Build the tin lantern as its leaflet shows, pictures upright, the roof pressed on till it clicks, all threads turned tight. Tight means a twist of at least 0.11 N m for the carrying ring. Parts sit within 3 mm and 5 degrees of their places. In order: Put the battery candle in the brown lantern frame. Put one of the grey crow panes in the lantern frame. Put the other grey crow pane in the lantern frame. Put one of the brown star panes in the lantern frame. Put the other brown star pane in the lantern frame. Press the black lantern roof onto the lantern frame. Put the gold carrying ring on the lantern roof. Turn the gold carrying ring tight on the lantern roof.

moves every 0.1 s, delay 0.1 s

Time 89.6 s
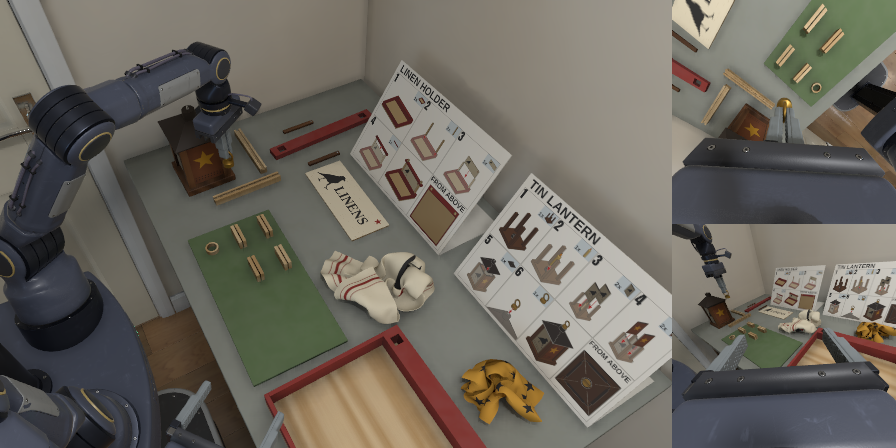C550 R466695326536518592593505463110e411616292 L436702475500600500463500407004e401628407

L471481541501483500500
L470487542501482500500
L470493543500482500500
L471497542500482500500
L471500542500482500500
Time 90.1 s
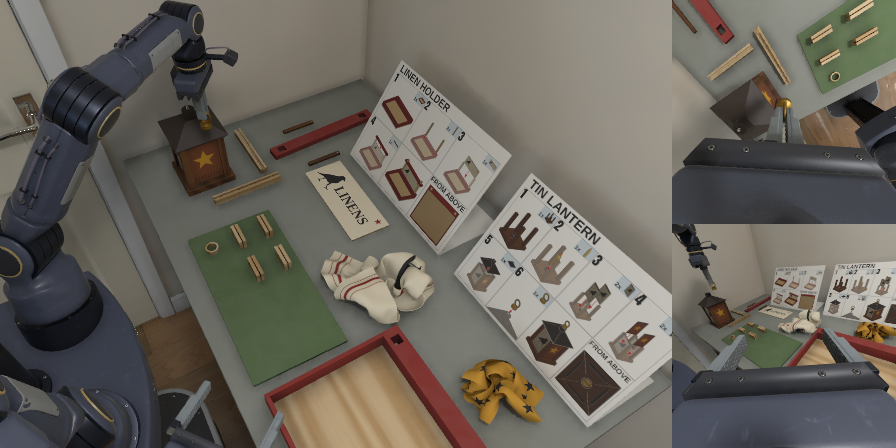C550 R466695326536518592593505463110e411616292 L422694497500600500494500400004e401631423

L472502539501483500500
L475503535501484500500
L480502528501487500500
L486501520500491500500
L490500514500494500500e501509514
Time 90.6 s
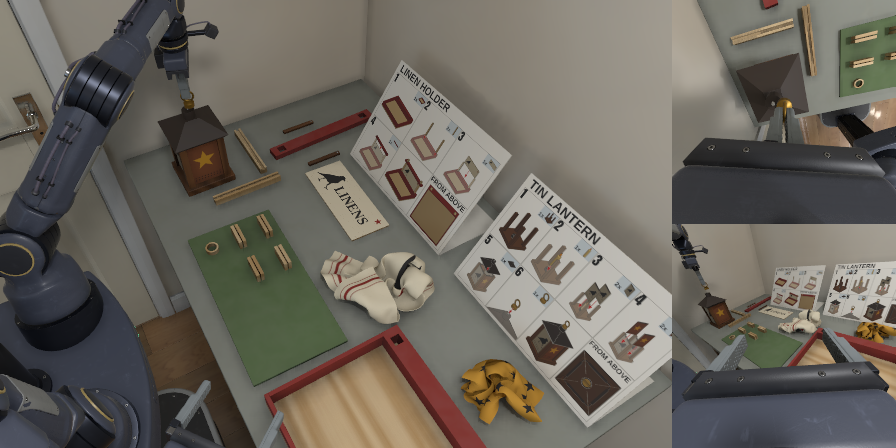C550 R466695327536518592593505463110e411616292 L410696515499600501522501402004e400637438

L494499506
hold
L499499499
hold
hold
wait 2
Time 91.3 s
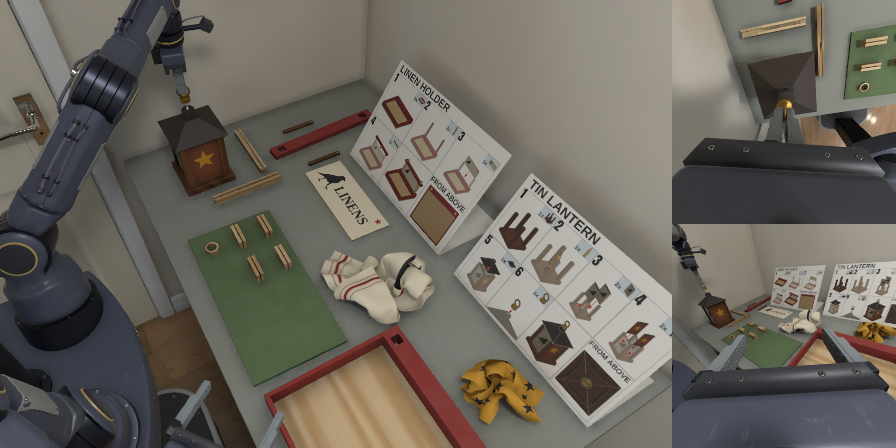C550 R466695327536518592593505463110e411616292 L408696518499600501525501403004e401638440

L500499499
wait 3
L499501498
L499503498
L499504498
L500505498
L500505498
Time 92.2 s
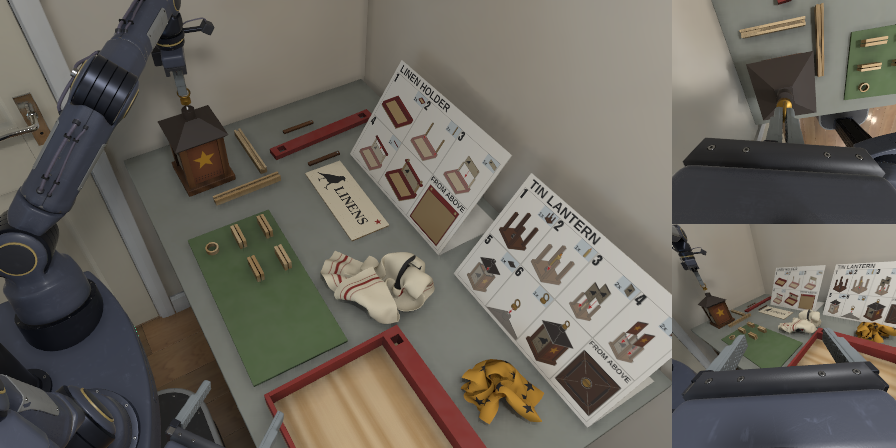C550 R466695327536518592593505463110e411616292 L408697517499600501525501403004e401638439

L499505499
L499505499
L499506499
L499505499
L499504499
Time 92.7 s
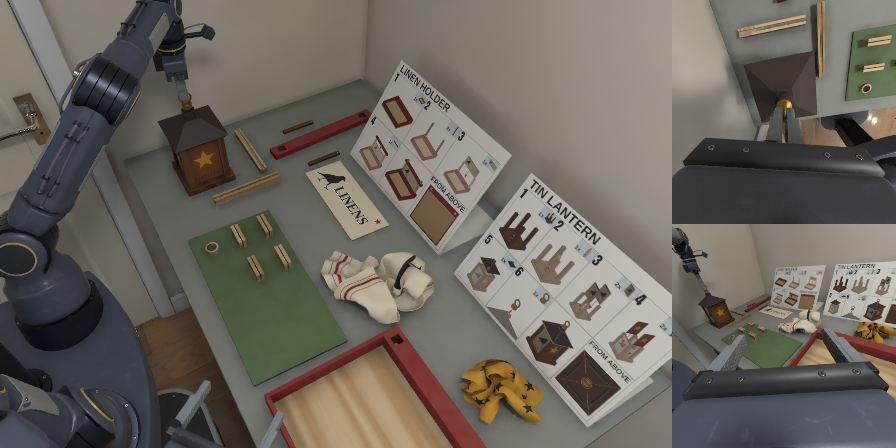C550 R466695327536518592593505463110e411616292 L408700517499600501525501403004e402639439

hold
L499499499500500500500
hold
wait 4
L500501499500508500500
L500503499500518500500
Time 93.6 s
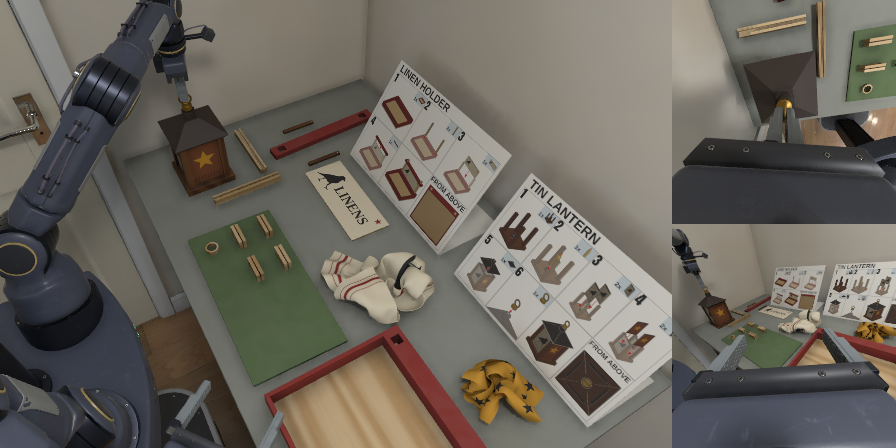C550 R466695327536518592593505463110e411616292 L408701517499600501522501402004e402638439

L500503499500534500500
L500503498499545500500
L500503498499539500500
L500503498499527500500
L500503498499520500500
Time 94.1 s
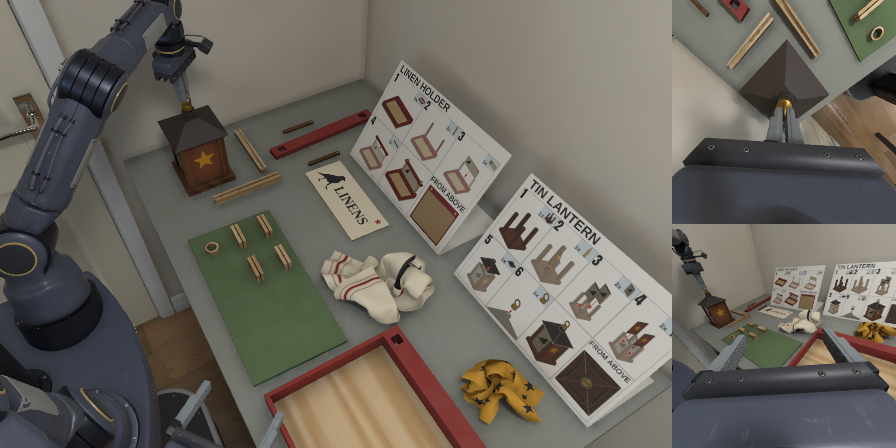C550 R466695327536518592593505463110e411616292 L408701517500600501462501407004e397635440

L499503498499518500500
L499503498499518500500e499500501
L499503498499519500500
L500503498499519501500
L500503498500519501500
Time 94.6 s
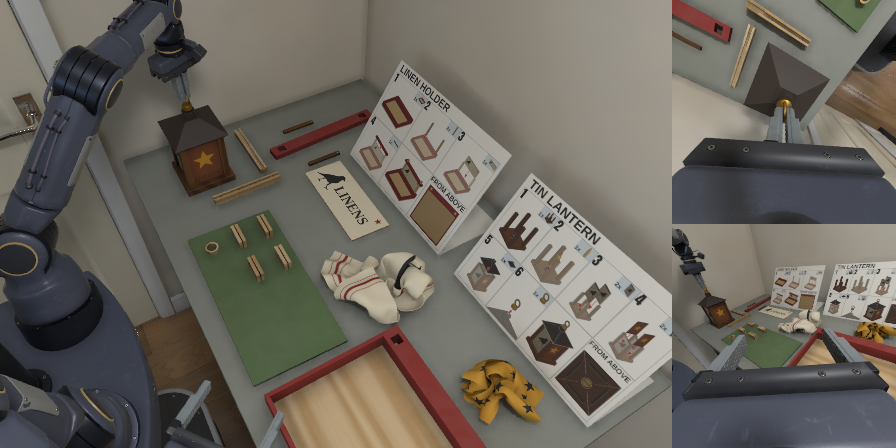C550 R466695327536518592593505463110e411616292 L408701517500600501434500425004e395634440

L499503498500518500500
L499503498499518500500
L499503498499518500500
L499503498499519501500
L499503498500519501500
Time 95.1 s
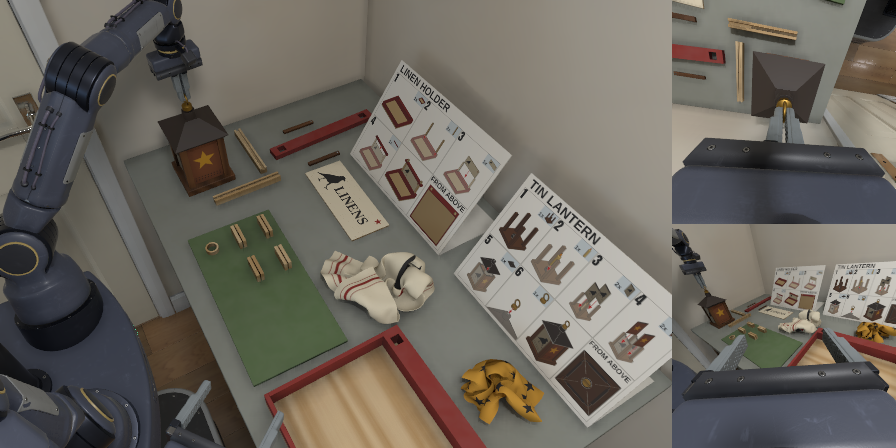C550 R466695327536518592593505463110e411616292 L408701517500600501415500447004e392633441

L499503498500518500500
L499503498499518500500
L499503498499518500500
L499503498499518500500
L499503497500521501500
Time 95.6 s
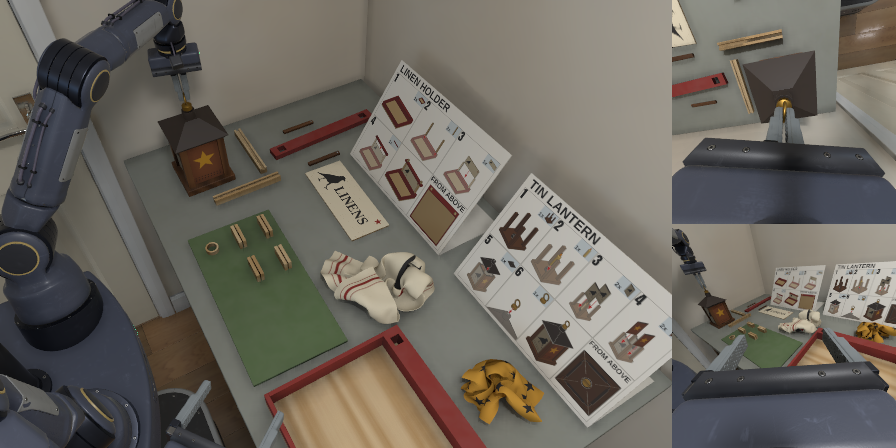C550 R466695327536518592593505463110e411616292 L408701518500600501402500480004e389632442

L499503497499534501500e495498501
L498503498499544501500
L498503498499539500500
L498503498499527500500
L498503497499520501500
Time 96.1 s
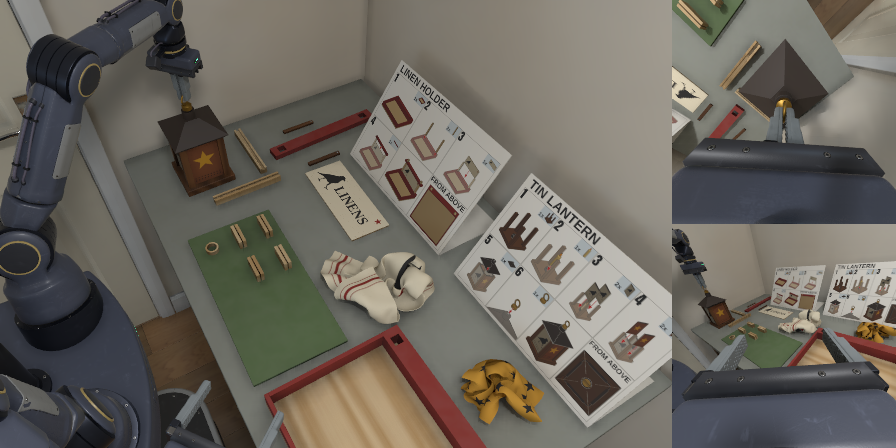C550 R466695327536518592593505463110e411616292 L408701518500600501407499536004e386630443

L498503497499518501500
L498503497499519501500
L498503498499521501500
L498503498499533501500
L498503498499546501500e493499503
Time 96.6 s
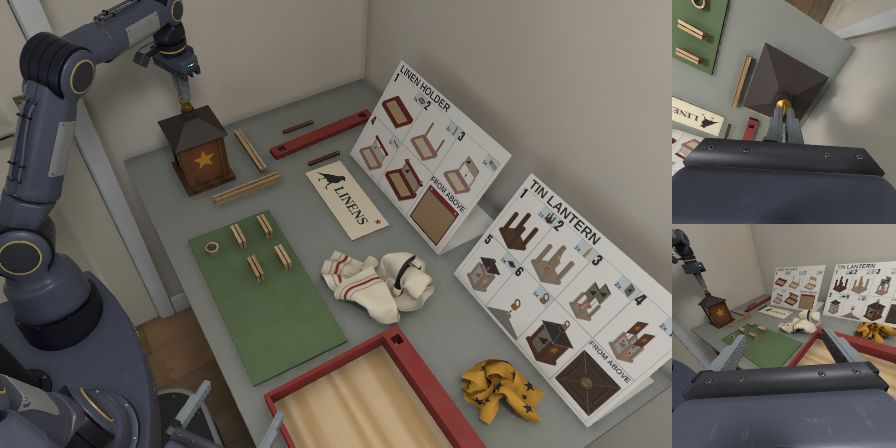C550 R466695327536518592593505463110e411616292 L408701518499600502432498574004e382630444

L498503498499552501500
L497503498499553501500
L497502498499541501500
L497502498499527501500
L497502499499520502500
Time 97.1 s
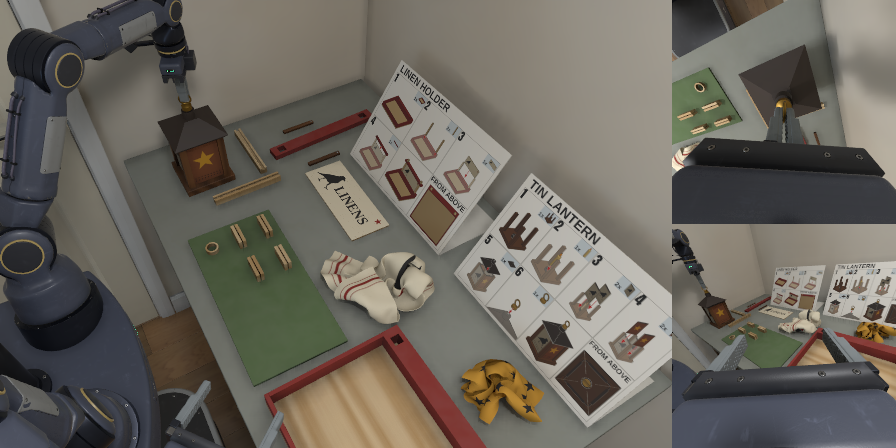C550 R466695327536518592593505463110e411616292 L409701517500600501503499600004e378629446

L497502499500518501500
L497502499500518501500
L497502499500521501500
L497502499500533501500
L497502499500546502500e496501503
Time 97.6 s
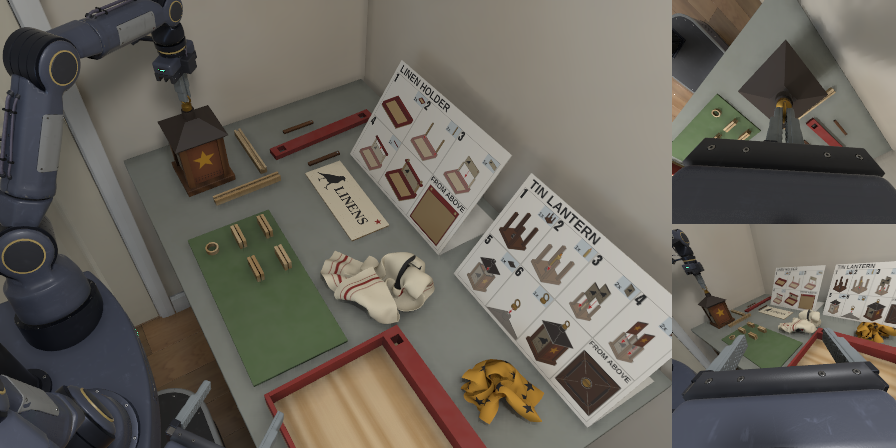C550 R466695326536518592593505463110e411616292 L409701517500600501535499594004e376629446

L497502499500553502500
L497502500500555502500
L498502500500555501500
L498502500500551501500
L498502500500533501500
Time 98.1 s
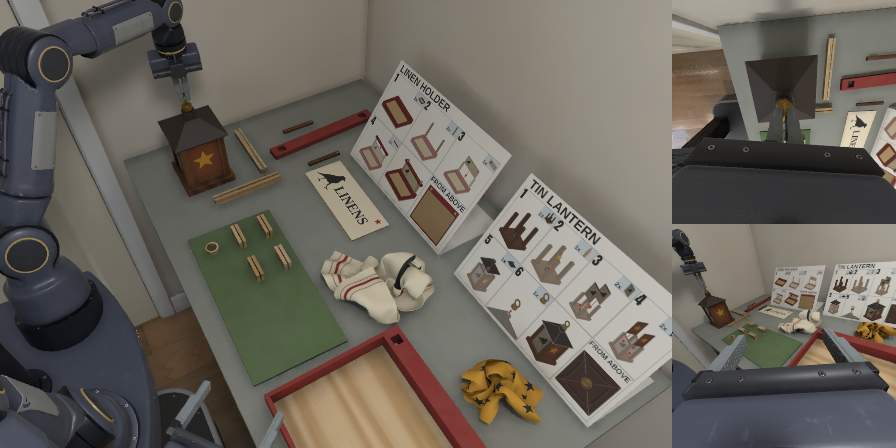C550 R466695326536518592593505463110e411616292 L408701517500600501599500517004e371629449

hold
hold
hold
L499499500500500500500
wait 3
L499499500500500500514
hold
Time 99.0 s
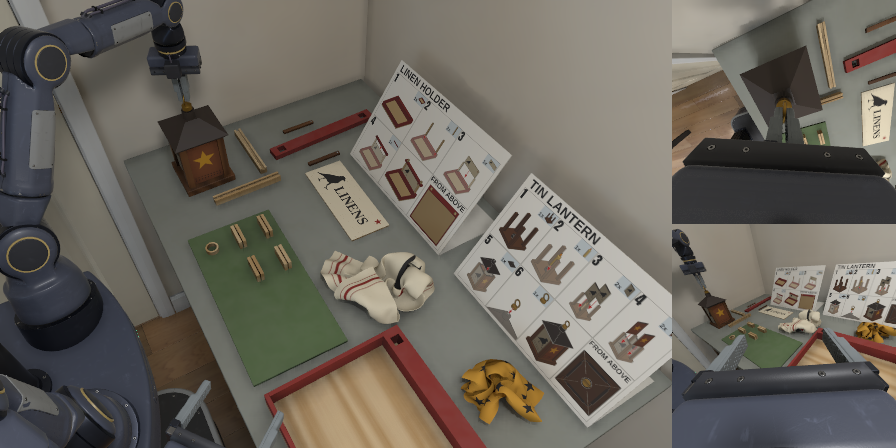C550 R466695327536518592593505463110e411616292 L408701517499600501600500506004e371629449

hold
hold
L499500499
hold
L499501499500497500524
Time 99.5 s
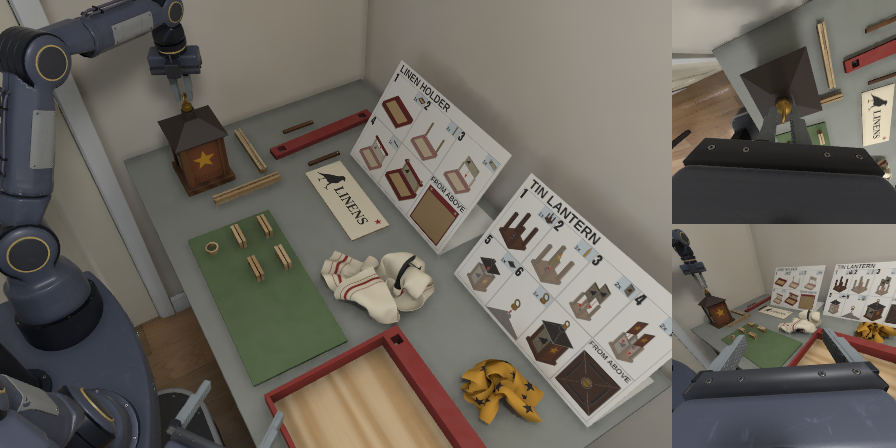C550 R466695327536518592593505463110e411616292 L408701517499600501600501506018e371629449

L500506499500490500500
L500508500500479500500
L500505500501463499500
L499501499501452499500
L499499498500447500500
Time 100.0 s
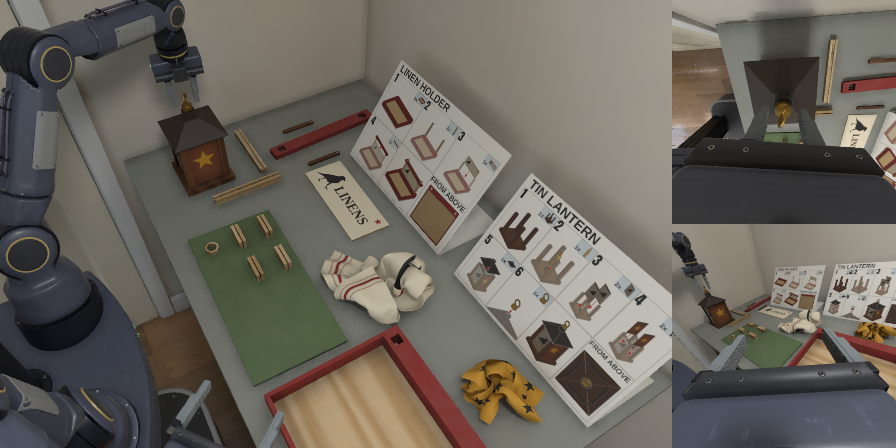C550 R466695327536518592593505463110e411616292 L408704517500600501585500553042e373629449

L499499499500447500500
L500500500501447500500
L499500499501446499500e512500495
L499499499500447499500
L499499499500448499500
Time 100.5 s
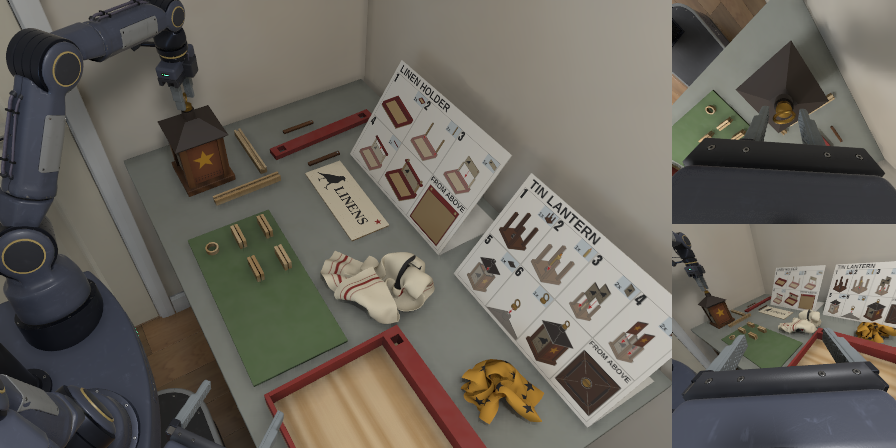C550 R466695327536518592593505463110e411616292 L408704517499600501503499600042e378629446

L499499499500448500500
L499499499500447500500
L500499500500446499500
L499500500501446499500e514503495
L499499499500447500500
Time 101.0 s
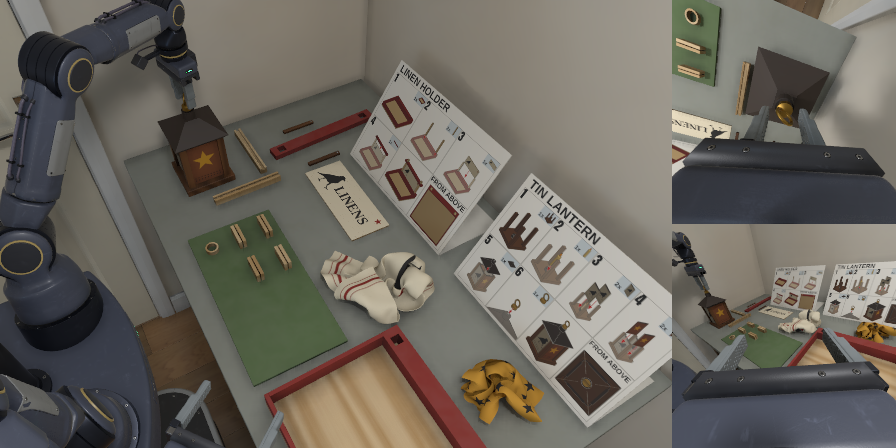C550 R466695327536518592593505463110e411616292 L408704517499600501419499559042e384630444

L499499499500447500500
L499500499500447499500
L499500499501447499500
L499499499501447500500e516505495
L499499500500447500500
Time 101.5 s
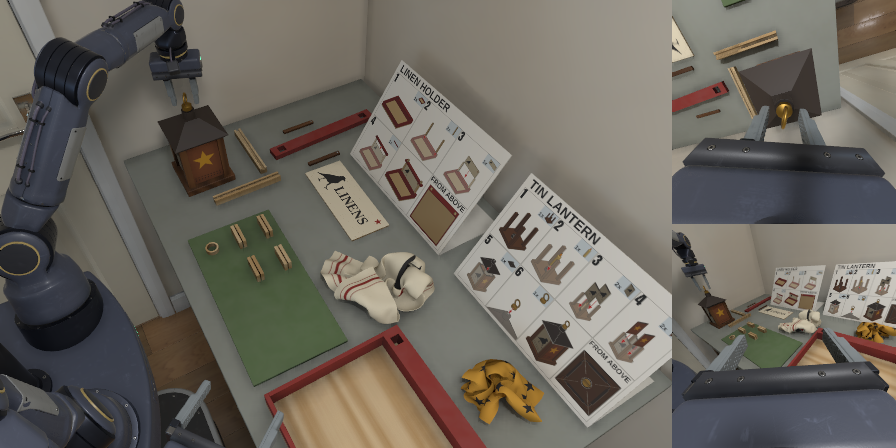C550 R466695327536518592593505463110e410616293 L408704517499600501406500467042e390632441

L500500500500447499500
L499500499500447499500
L499499499500446499500
L499499499501446500500e517509496
L499499500501447500500
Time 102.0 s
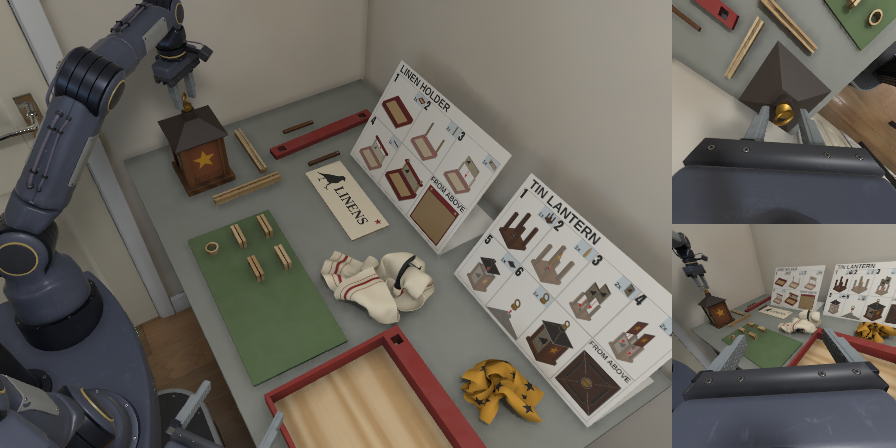C550 R466695327536518592593505463110e411616292 L408704517500600501474501403042e398636440

L500500499500446499500
L499500500500447499500
L499499499500447500460e515512498
L499499500501448500460
L499499500501455500460
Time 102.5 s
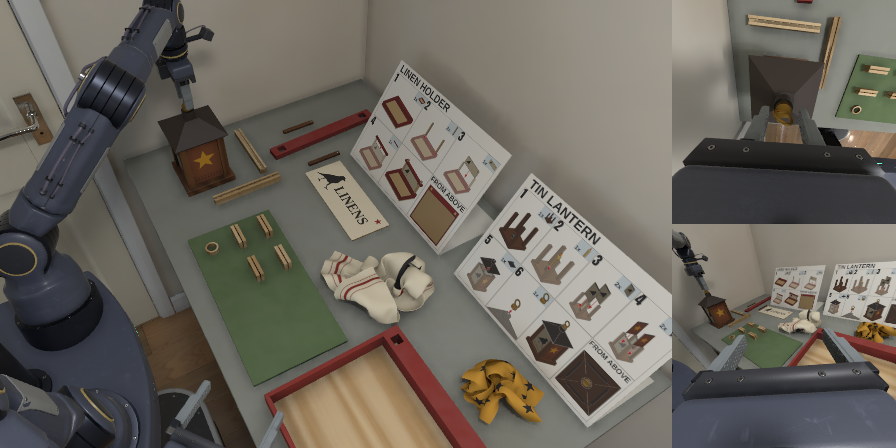C550 R466695327536518592593505463110e410617293 L409704517499600501566501425042e405641439

L499500499500475499500
L499500499500492499468
hold
hold
L499499499500500500500
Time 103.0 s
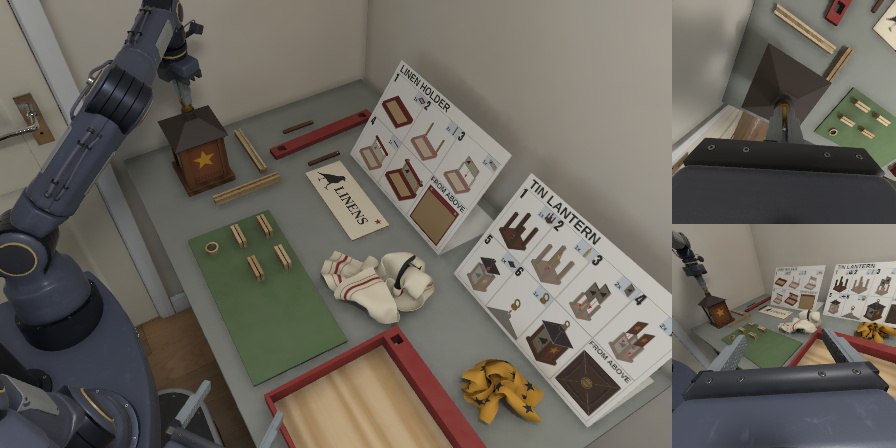C550 R466695327536518592593505463110e410616293 L408704517500600501581501441004e406642438

hold
hold
L499501499500508501500
L499503499500518501500
L499503499500533501500
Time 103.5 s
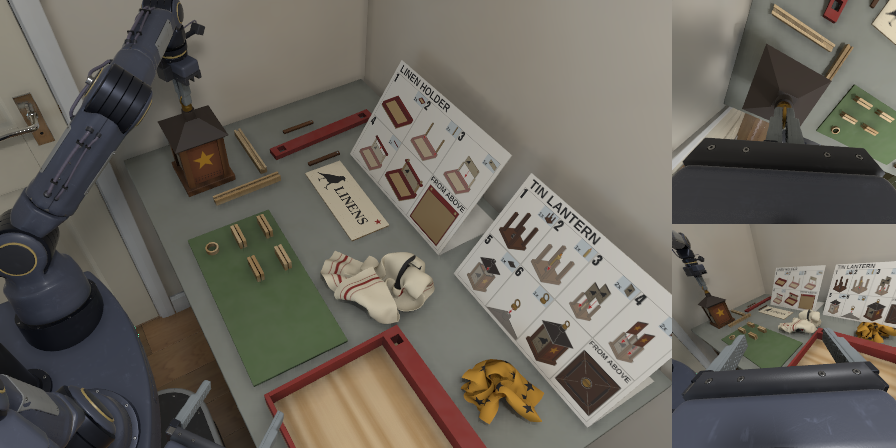C550 R466695326536518592593505463110e410616293 L408704517500600501573501432004e405641439

L500503499500546501500e493494501
L500503499499553501500
L499503499499554501500
L499503499500553501500
L499503499500552501500
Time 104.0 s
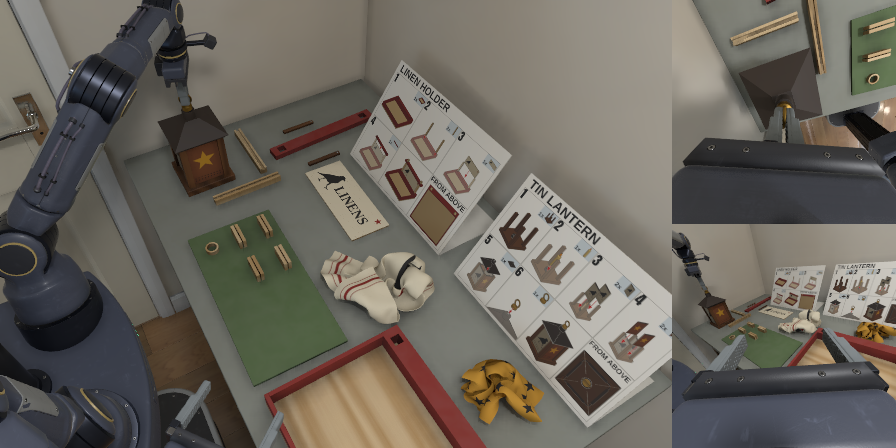C550 R466695326536518592593505463110e411616292 L408704517500600501492501400004e399637440

L499503499500540501500e494496502
L500503499500526501500
L500503499500519501500
L499503499500518501500
L499503499500518501500
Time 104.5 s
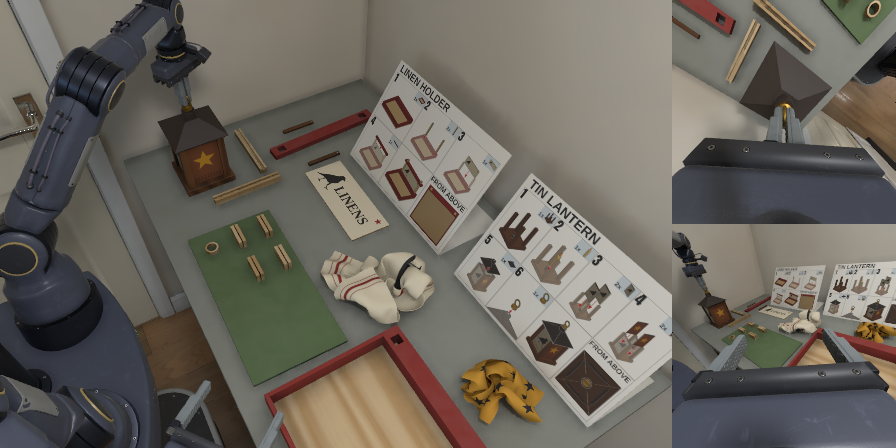C550 R466695326536518592593505463110e411616292 L408704517500600500444500417004e395635441

L499503499500518501500
L500503499500518501500
L500503499500518501500
L500503499501518500500
L499503499501518500500
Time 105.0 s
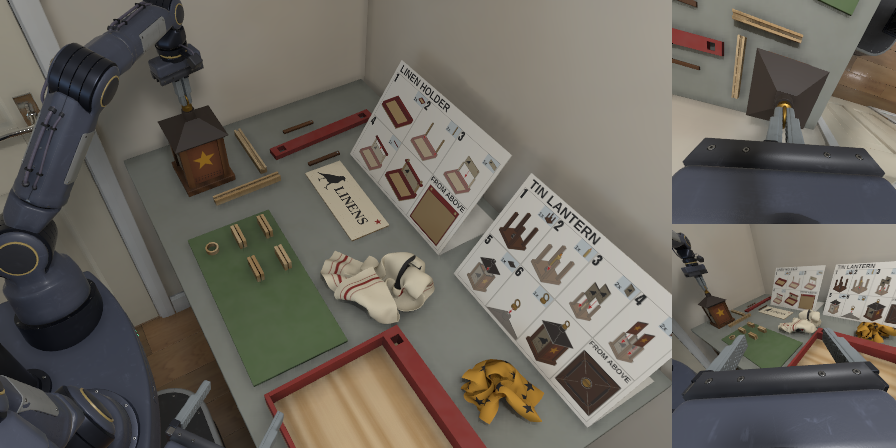C550 R466695326536518592593505463110e411616292 L408704517500600500421500439004e393633441

L500503499500518501500
L500503499500518501500
L500503499500518501500
L500503499500518500500
L499503499500518500500
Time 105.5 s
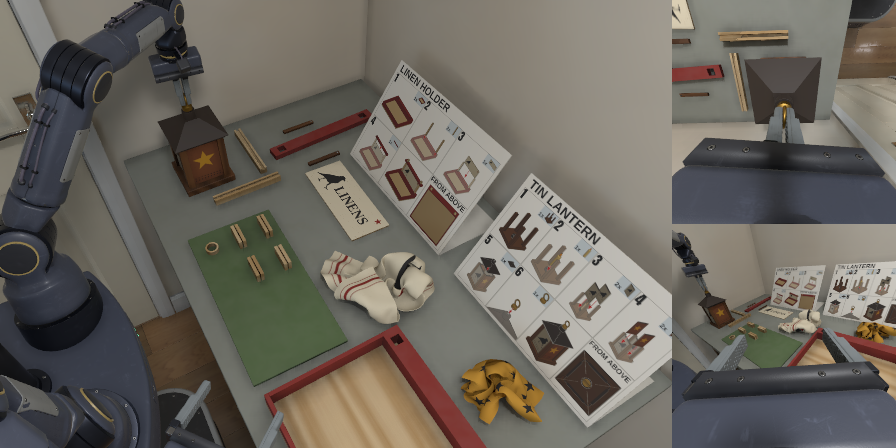C550 R466695326536518592593505463110e411616292 L408704517500600500407500464004e391633442

L500503499500518500500
L500503499500518501500
L500503499500521500500e499500500
L500503499500533500500
L500503499500545501500
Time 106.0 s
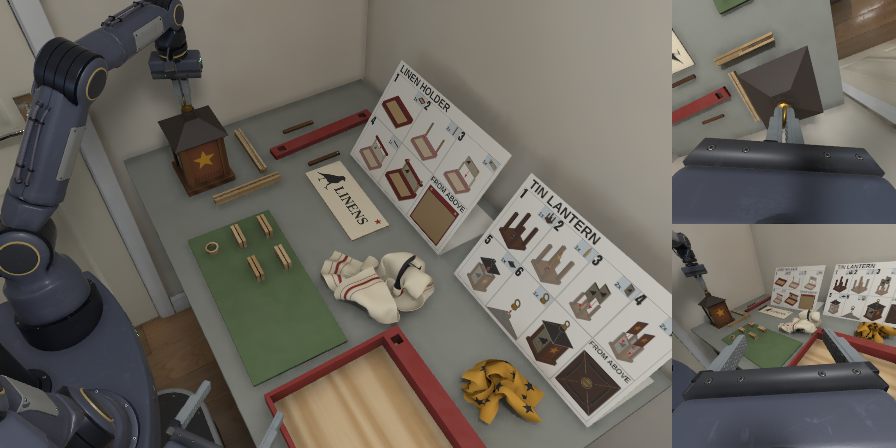C550 R466695326536518592593505463110e411616292 L408704517500600500400500507004e388632443

L499503499500551501500
L500502499500553501500
L500502499500553501500
L500502499500551501500
L500502499500540500500
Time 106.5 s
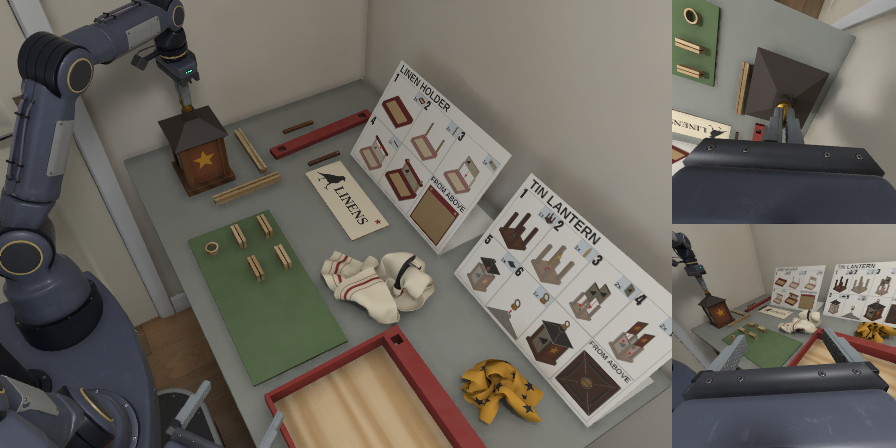C550 R466695327536518592593505463110e411616292 L408704517499600501447499585004e381630445

L500502499500527501500e499500501
L500502499500520501500
L500502499500518501500
L500502499500518501500
L500502499500521501500
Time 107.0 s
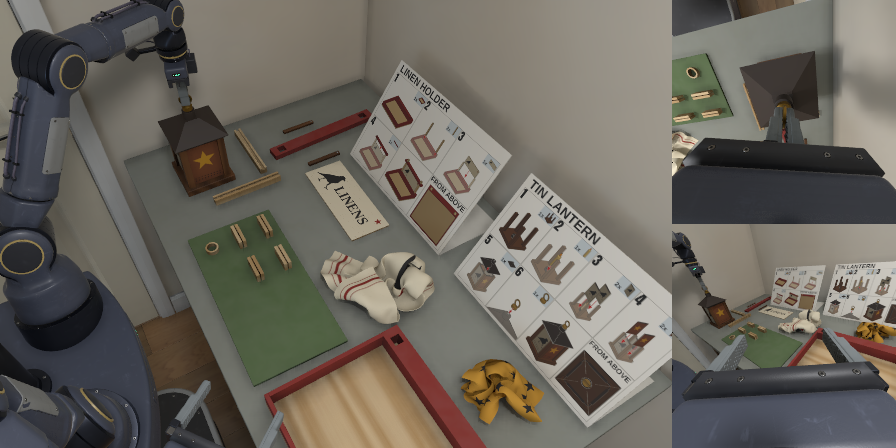C550 R466695327536518592593505463110e411616292 L408704517500600501483499599004e379630446

L499502499500532501500
L499502499500543501500
L500502499500538501500
L500502499500526501500
L500502499500519501500
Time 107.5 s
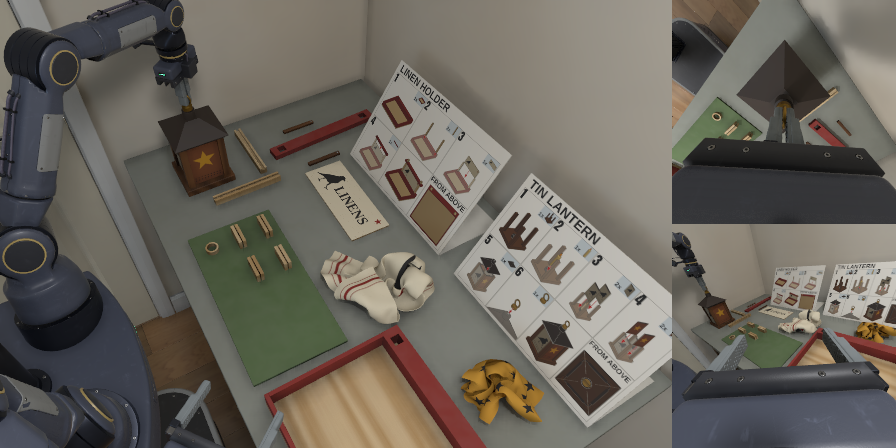C550 R466695327536518592593505463110e411616292 L408704517500600501537500593004e376629447

L499502499501518501500
L500502499501518501500
L499502499501521501500
L499502500500533501500
L499502500500545501500e497501502
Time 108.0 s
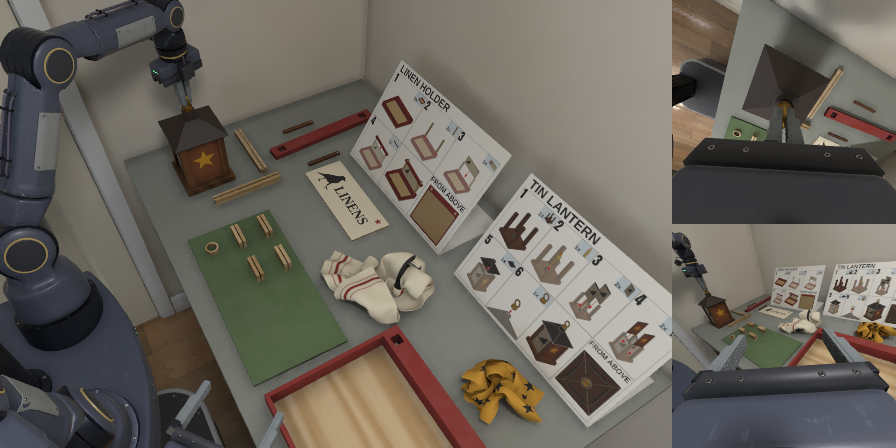C550 R466695327536518592593505463110e411616292 L408704517500600501573500568004e373629449

L499502499500552501500
L500502499501549501500
L500502499501532500500
hold
hold
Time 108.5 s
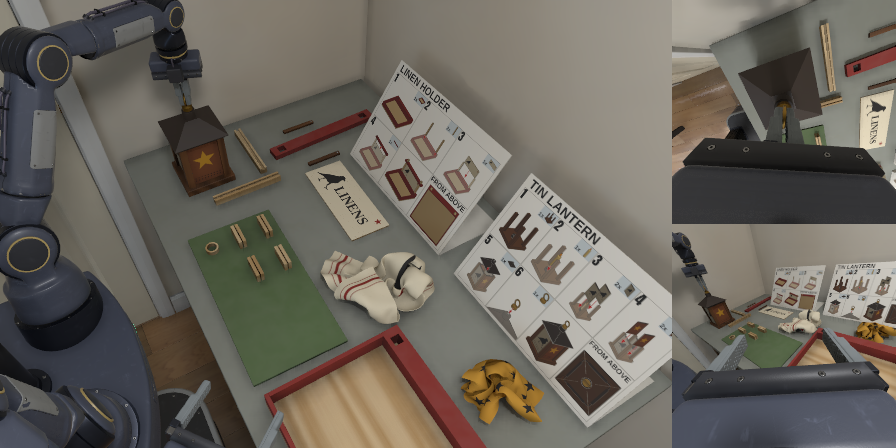C550 R466695327536518592593505463110e411616292 L408704517500600501600500510004e371630450

hold
L499499499500500500500
hold
hold
hold
L499499499500500500514
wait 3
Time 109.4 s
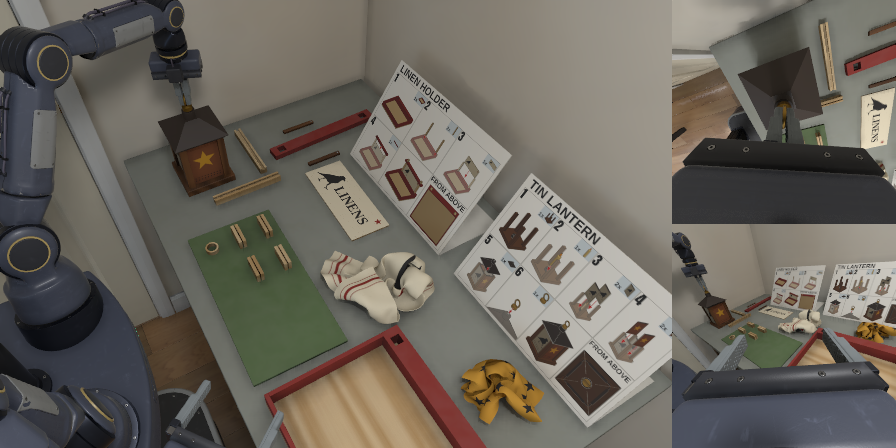C550 R466695327536518592593505463110e411616293 L408704517500600500600500510004e371630450

hold
hold
L500499500501497500524
L500499500501490500500
L499499499500478500500
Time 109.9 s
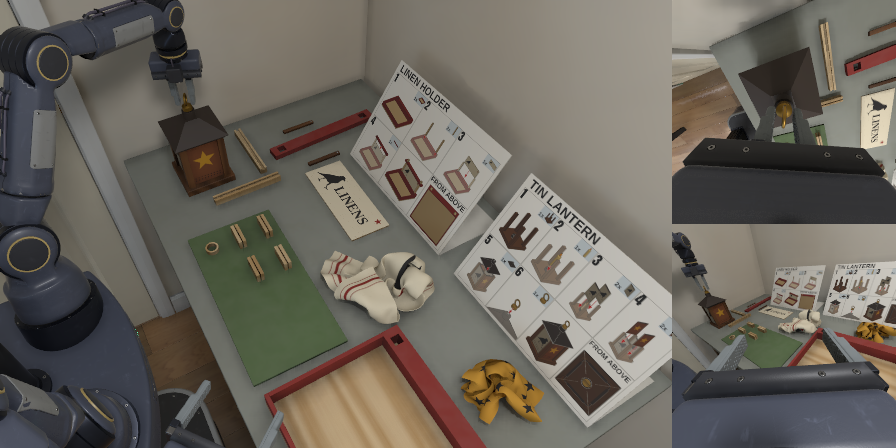C550 R466695327536518592593505463110e411616292 L408704517500600501599500513039e371629450

L499500499500462500500
L499500499500450500500
L499499499501446500500
L499499499501444499500
L500499499500444499500
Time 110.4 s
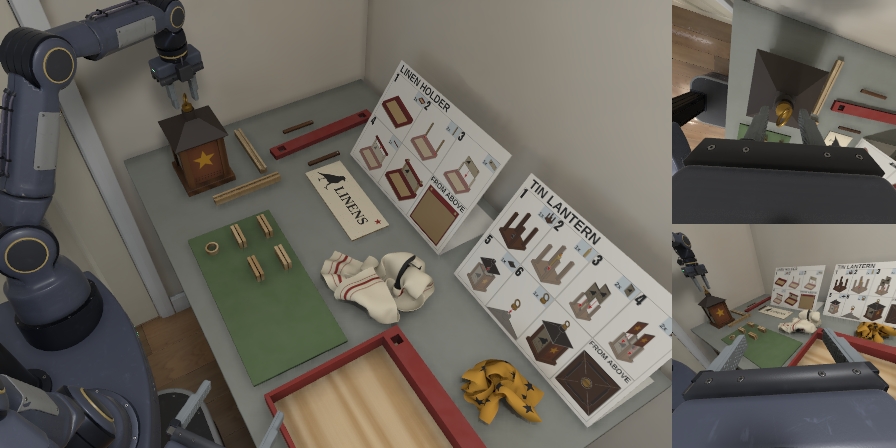C550 R466695327536518592593505463110e411616292 L408704517499600501561499579042e374629448

L499500499500444499500e514501495
L500500499500445500500
L499499499500444500500
L499499500500444500500
L499499500501445499460
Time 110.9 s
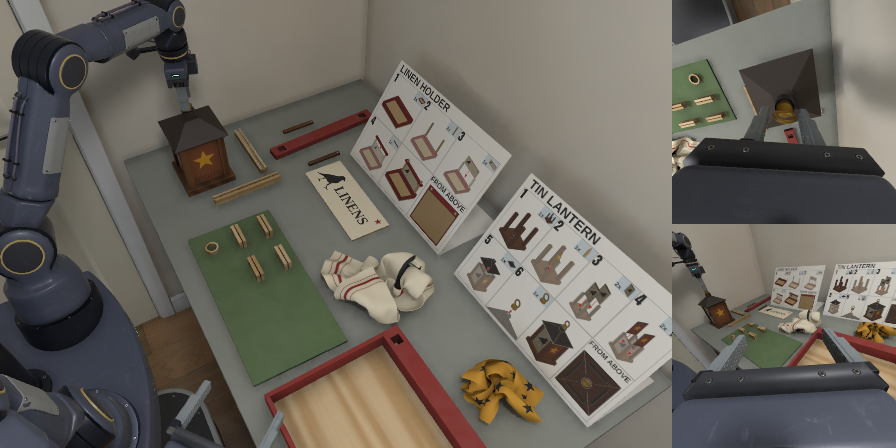C550 R466695327536518592593505463110e411616292 L408704517499600501464499593042e381630445

L499499499501444499460
L499499499500454500460
L499500499500474500460
hold
hold
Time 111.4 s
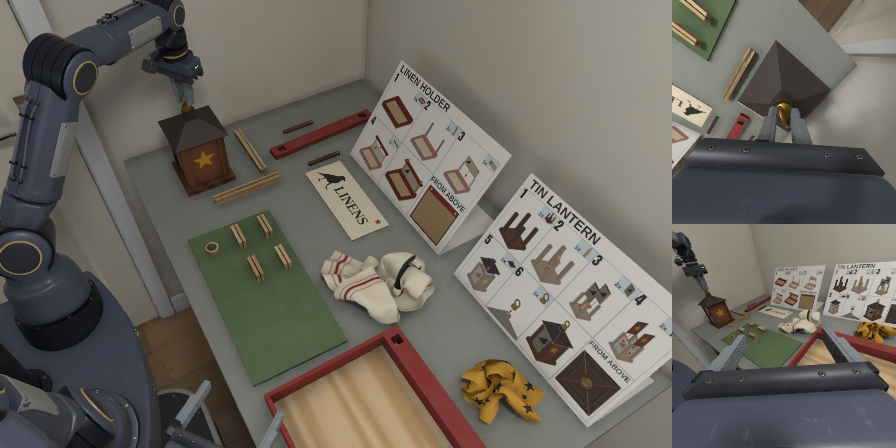C550 R466695327536518592593505463110e411616292 L408704517499600501410499544005e384630444

hold
L499499499500500500500
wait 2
L499501499500508500500
L499503499500518500500
L499503499500533501500e497500502
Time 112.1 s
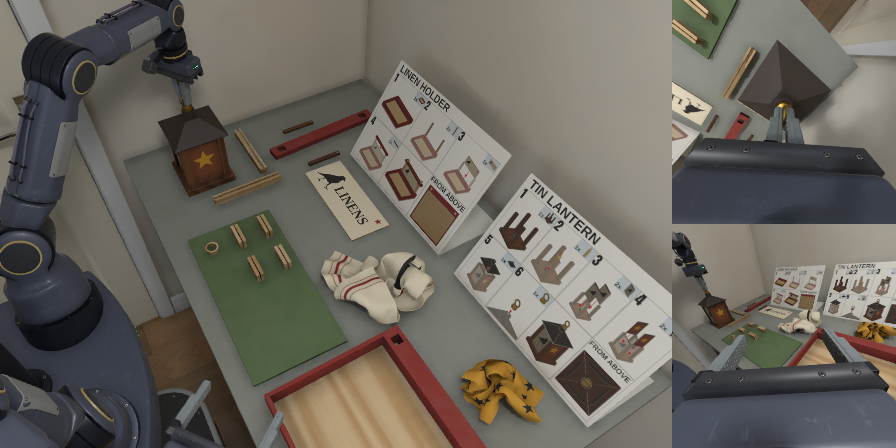C550 R466695327536518592593505463110e411616292 L408704517500600501414499551004e383630444

L499503499500545501500
L499503499500552501500
L499503499500553501500
L499503499500553501500
L499503499500553501500
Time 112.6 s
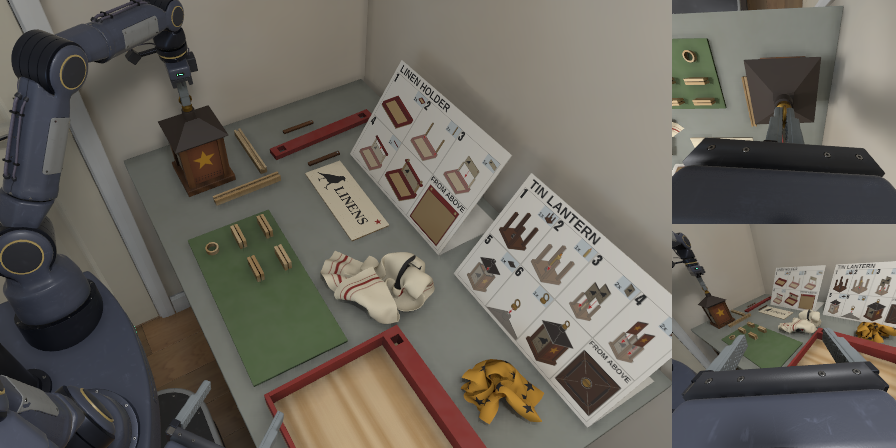C550 R466695327536518592593505463110e411616292 L408704517500600501471499596004e379629446

L499503499500552502500
L499503499500552502500e496501503
L499503499500554501500
L499503499500553501500
L499503499500553501500
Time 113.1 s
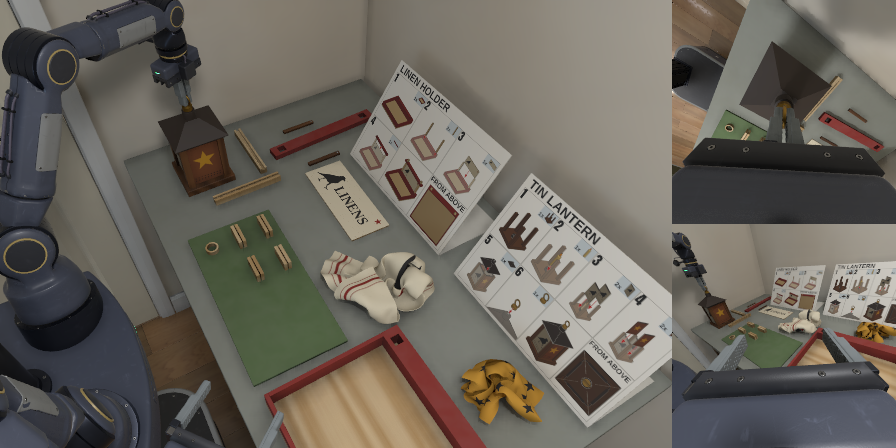C550 R466695327536518592593505463110e411616292 L408704517500600501569500573004e373630449

L499503499501552501500
L499503499501553501500
L499503499500550501500
L499503499500531501500
L499503499501512500500
